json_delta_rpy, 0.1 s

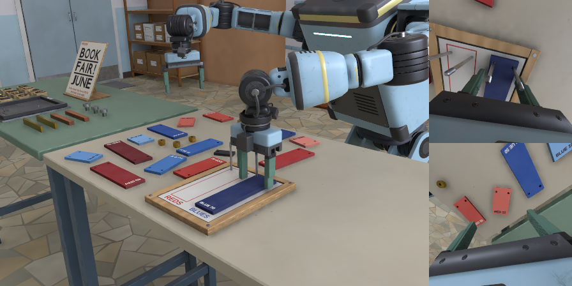R 540 -302 128, -1 -1 -100, 99 -16 -1, 110. L 620 291 32, 1 -1 -100, -29 96 -1, 66. Base. Camera 1081 1047 434, -41 -85 -33, -89 45 -5

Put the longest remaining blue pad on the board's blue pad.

{"left": {"position": {"x": 0.0, "y": 0.1, "z": 20.5}}}
